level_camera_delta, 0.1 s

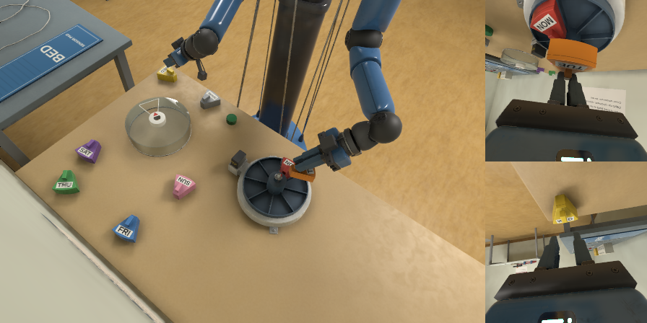R -198 777 878, -58 70 42, -58 0 -81, 30. L 201 711 430, -77 63 -10, 13 0 -99, 11. Base. Camera 1677, 6 85 52, 100 -7 0

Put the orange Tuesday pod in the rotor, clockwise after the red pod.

R500500500 L499534501500500500489 B500500500
